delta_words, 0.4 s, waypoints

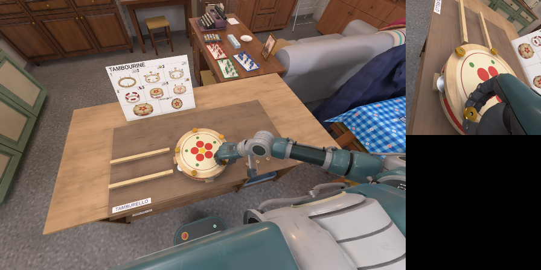R 95 644 261, 0 100 0, -97 0 25, 16, tips 15 32 124, 24 63 125, 6 64 125, -10 42 57, -22 41 51. Base. Camera 723, 0 84 54, 100 0 0

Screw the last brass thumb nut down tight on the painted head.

R up 1 near 1 cw 41 close 15t502513496i499493498m500493497r499501499l500500500 B500500500
